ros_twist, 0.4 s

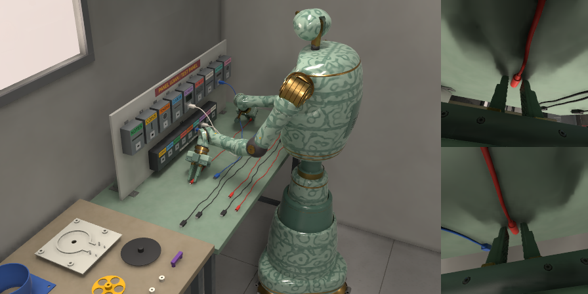R 454 -356 18, -2 -64 -77, 100 -2 -1, 21. L 465 326 18, 1 65 -76, -100 1 -1, 21. Base. Camera -440 1943 1290, 37 -78 -51, -90 -43 0

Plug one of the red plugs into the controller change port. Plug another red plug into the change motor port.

right_twist: {linear: {x: 0.000, y: -0.001, z: -0.004}, angular: {x: 0.00, y: 0.00, z: 0.00}}
right_gripper: {position: 0.000}
left_twist: {linear: {x: 0.000, y: -0.001, z: -0.004}, angular: {x: 0.00, y: 0.00, z: 0.00}}
left_gripper: {position: 0.000}
cmd_vel: {linear: {x: 0.000, y: 0.000}, angular: {z: 0.000}}
